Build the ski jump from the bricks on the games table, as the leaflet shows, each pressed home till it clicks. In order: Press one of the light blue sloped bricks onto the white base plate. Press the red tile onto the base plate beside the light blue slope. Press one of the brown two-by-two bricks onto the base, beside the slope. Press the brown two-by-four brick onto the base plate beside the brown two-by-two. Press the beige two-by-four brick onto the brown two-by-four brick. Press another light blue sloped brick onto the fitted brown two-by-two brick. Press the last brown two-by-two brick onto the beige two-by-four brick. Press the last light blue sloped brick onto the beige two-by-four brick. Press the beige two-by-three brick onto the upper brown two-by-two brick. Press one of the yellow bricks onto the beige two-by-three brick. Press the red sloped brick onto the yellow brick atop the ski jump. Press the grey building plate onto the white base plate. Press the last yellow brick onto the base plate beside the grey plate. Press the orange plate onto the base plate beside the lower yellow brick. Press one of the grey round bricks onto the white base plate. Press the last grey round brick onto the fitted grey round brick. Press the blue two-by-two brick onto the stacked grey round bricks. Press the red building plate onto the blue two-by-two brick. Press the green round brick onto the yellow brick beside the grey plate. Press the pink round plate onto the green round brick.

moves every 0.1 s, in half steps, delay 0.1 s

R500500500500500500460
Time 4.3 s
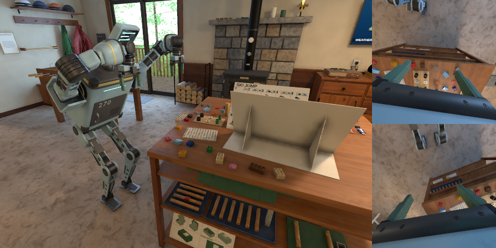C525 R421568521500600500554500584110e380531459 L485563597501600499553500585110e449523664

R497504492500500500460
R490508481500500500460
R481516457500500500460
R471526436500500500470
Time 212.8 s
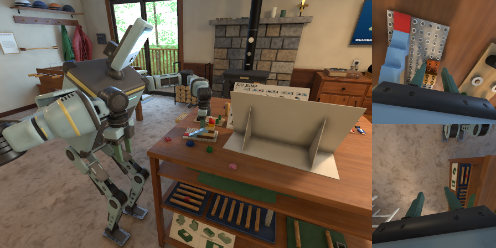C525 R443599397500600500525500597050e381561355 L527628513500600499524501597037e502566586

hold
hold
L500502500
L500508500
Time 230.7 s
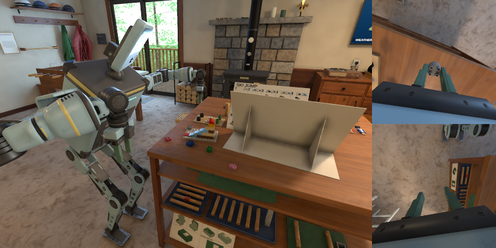C525 R443599397500600500525500597050e381561355 L526619612501600500526499597030e452572632

L439490406
L439492404
L443492405
L450492403500498502500
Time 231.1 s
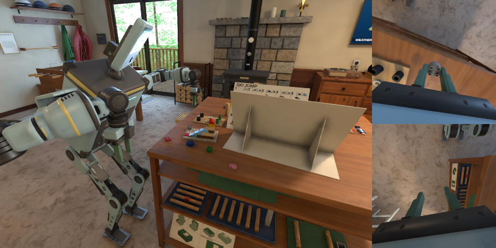C525 R443599397500600500525500597050e380561355 L515617594501600500526500597030e449572633

L456492397
L468492394
L476492392
L486492391
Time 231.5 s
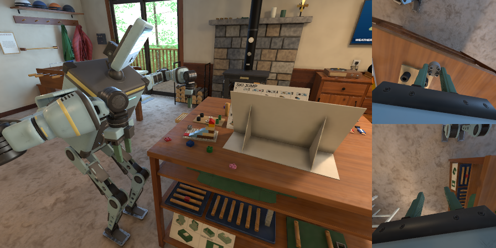C525 R443599397500600500525500597050e381561355 L507615572501600501525499597030e456571630

L494492389
L500492390e594490441
Re500504500 L502492390e592484433
L504494392
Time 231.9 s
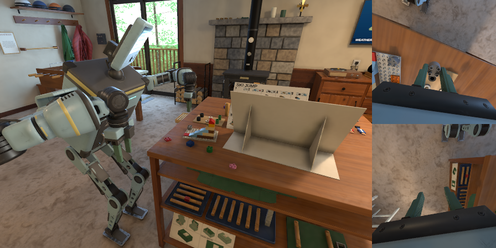C525 R443599397500600500525500597050e380561355 L506613548500600500525500597030e475569620

L502496392500498500500
L502502394
L502512404
L502528430498500500500e537500444
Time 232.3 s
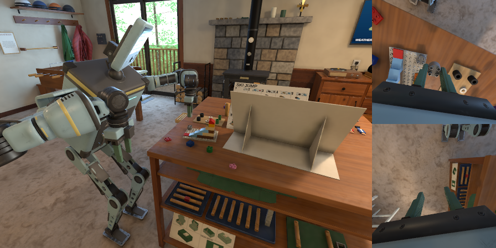C525 R443599397500600500525500597050e381561355 L507613525500600501524499597030e493567602

L502540458
L501538482
L498530494
L500514500
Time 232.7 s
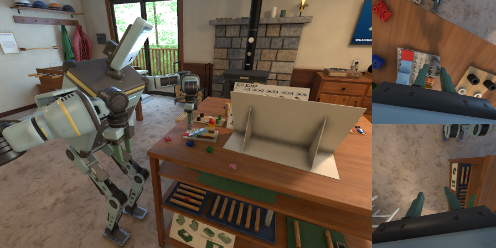C525 R443599397500600500525500597050e381561355 L507621517500600500524500597030e499569593

L500504500
hold
L500500500
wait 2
L498506502
L498510502
